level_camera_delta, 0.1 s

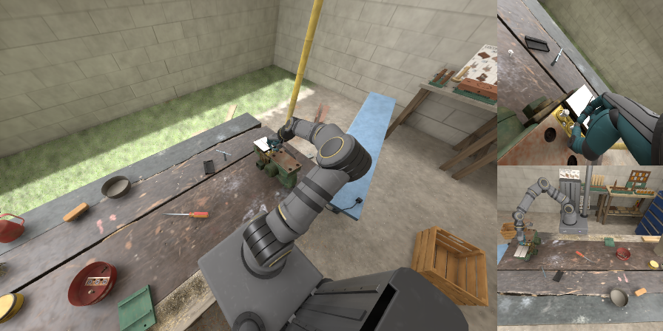R 125 613 592, 9 99 -5, -62 10 78, 2, tips 14 28 90, 15 48 92, 5 37 56. Base. Head -38 52. Camera 1559, 0 78 62, 100 0 0

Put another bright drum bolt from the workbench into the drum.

R500502500500500500498t500503499i500498499m500500500 B500500500 E500500
